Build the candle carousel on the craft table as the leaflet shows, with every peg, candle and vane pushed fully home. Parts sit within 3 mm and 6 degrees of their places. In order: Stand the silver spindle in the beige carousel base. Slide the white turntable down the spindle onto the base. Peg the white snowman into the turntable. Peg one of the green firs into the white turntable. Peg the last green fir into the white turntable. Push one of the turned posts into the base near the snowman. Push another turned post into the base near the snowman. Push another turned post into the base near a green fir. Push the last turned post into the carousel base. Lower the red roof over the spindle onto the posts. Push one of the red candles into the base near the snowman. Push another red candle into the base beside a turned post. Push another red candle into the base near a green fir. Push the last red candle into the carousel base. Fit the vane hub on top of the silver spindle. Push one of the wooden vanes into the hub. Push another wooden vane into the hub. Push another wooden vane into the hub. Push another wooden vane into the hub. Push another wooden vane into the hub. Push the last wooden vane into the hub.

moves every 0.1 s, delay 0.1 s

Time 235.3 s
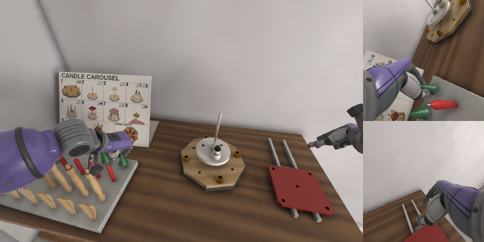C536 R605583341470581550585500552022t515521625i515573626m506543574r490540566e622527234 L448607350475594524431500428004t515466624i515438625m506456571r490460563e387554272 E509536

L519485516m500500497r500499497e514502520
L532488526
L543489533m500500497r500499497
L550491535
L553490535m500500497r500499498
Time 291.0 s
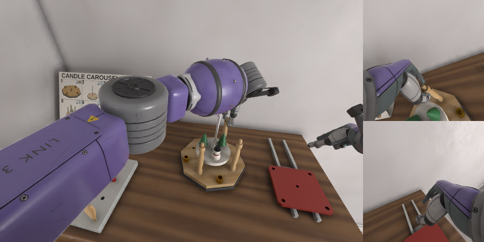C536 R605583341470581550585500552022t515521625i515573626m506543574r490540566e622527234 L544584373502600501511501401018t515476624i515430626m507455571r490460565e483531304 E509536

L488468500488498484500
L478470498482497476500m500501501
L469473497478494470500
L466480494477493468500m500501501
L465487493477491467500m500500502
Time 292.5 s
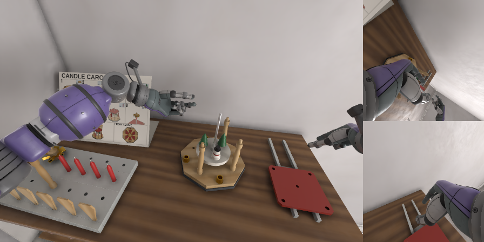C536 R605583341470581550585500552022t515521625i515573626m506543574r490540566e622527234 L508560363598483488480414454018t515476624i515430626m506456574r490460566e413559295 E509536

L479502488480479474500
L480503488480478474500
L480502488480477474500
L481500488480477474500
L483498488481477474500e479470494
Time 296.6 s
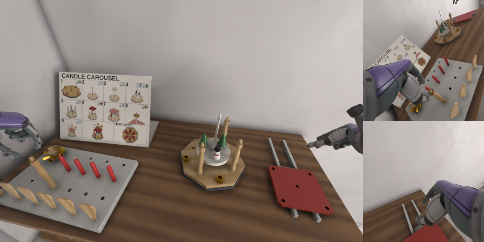C536 R605583341470581550585500552022t515521625i515573626m506543574r490540566e622527234 L396580330500600500431500428018t515476624i515430626m506456574r490460566e382565249 E509536

L500515499
L500514500
L500511500t500498501i500504500
L500507500t500496501i500506500
L500503500t500496500i500506500
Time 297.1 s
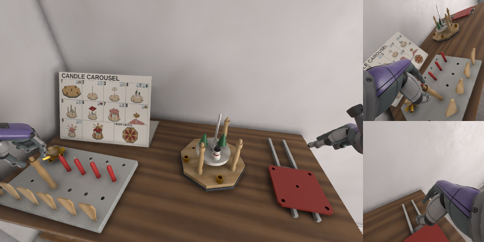C536 R605583341470581550585500552022t515521625i515573626m506543574r490540566e622527234 L396587330500600500430500428016t515475625i515432626m506456574r490460566e383568248 E509536

L500501500t500494500i500506500
Lt500494500i500506500
Lt500495500i500506500
Lt500498499i500504499
Lt501494497i502508497m500500498r500500499
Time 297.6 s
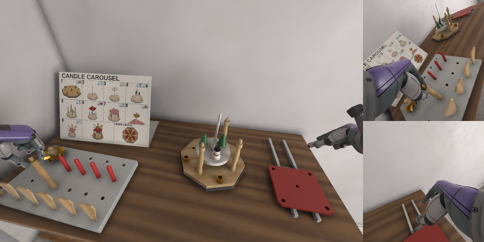C536 R605583341470581550585500552022t515521625i515573626m506543574r490540566e622527234 L396588330500600500430500428007t515470625i515438626m506456574r490460566e383568248 E509536

Lt501489496i502511496m500500497r500500497
Lt502487496i502511496m500500497
Lt501487497m500500497r500500497
L500499500m500500497r500500497
L500492500m500500497
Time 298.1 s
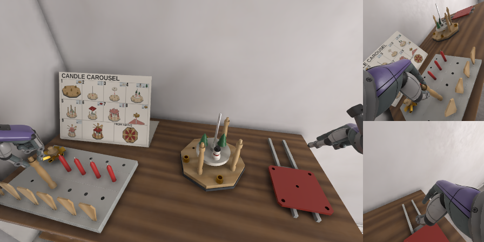C536 R605583341470581550585500552022t515521625i515573626m506543574r490540566e622527234 L396588330500600500430500428006t515469624i516440625m506456571r490460562e383568248 E509536

L500484500t501488497m500500497r500500497
L501476500
L504470502500501500500m500500497r500499497
L514462505500503500500
L525458509500505500500m500500497r500499498
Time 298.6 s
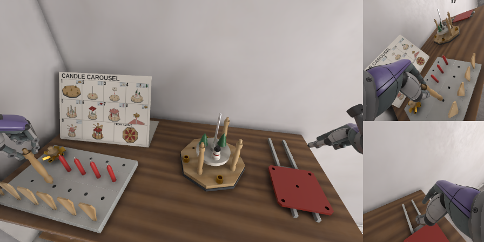C536 R605583341470581550585500552022t515521625i515573626m506543574r490540566e622527234 L397578330499600500430500429006t515469624i516440625m506456567r490459558e382563250 E509536

L532463512500506500500
L534472513500506499500
L536477513500506499500m500499498r500499499e501477520
L538481514500506499500e511497531
L541483515501506499500e519509539
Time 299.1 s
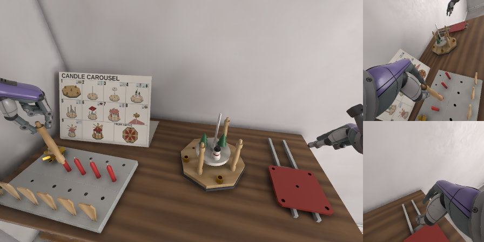C536 R605583341470581550585500552022t515521625i515573626m506543574r490540566e622527234 L415559336499600499422499437006t515469624i516440625m506455563r490458556e381547264 E509536

L546485517501507499500
L552486519501509500500
L556488521500510500500
L559491522500510500500
L559494521500510499500
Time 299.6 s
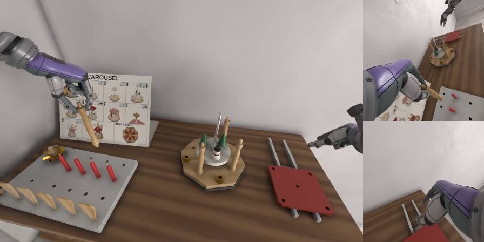C536 R605583341470581550585499552022t515521625i515573626m506543574r490540566e622527234 L439552345499600500414499449007t515469624i516440625m506455562r490457556e394550283 E509536

L560497521501511499500
L559500521501511500500
L559503521501510500500
L559507521501510500500
L558511521501510499500
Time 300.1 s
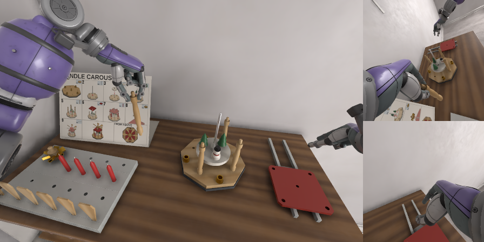C536 R605583341470581550585500552022t515521625i515573626m506543574r490540566e622527234 L471551355499600500406499466007t515469624i516440625m506455562r490457556e418548301 E509536

L557515521501509499500
L554519521501508500500
L553526520501508500500
L549534518501507499500
L539539515501506499500
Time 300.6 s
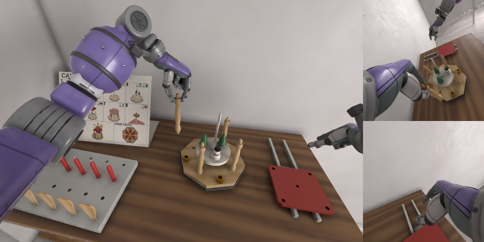C536 R605583341470581550585500552022t515521625i515573626m506543574r490540566e622527234 L501560366499600500401499483007t515469624i516440625m506455562r490457556e443544309 E509536

L524539510501505500500
L512535505
L504526503500501499500
L500517502
L500511500
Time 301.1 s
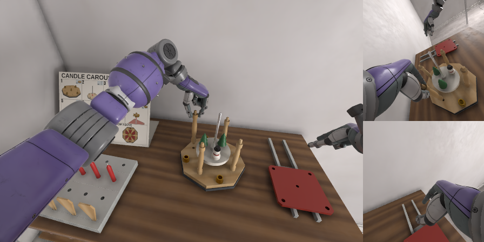C536 R605583341470581550585500552022t515521625i515573626m506543574r490540566e622527234 L514578370499600500400499491007t515469624i516440625m506455562r490457556e456547309 E509536

L500507500
hold
hold
hold
Lt502488497
hold
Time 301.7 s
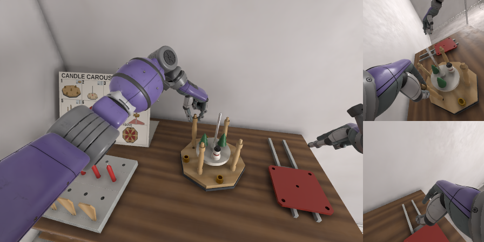C536 R605583341470581550585500552022t515521625i515573626m506543574r490540566e622527234 L514581370500600500400500491007t515469624i516440625m506455562r490457556e456548309 E509536

hold
L500501500
hold
L500503500
L500504500
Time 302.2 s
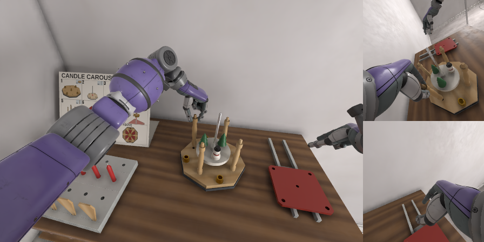C536 R605583341470581550585500552022t515521625i515573626m506543574r490540566e622527234 L514581370500600500400500491007t516469624i516440625m506455562r490457556e456549309 E509536

L500505500
L500504499
L500504499
L500503500
L500504501
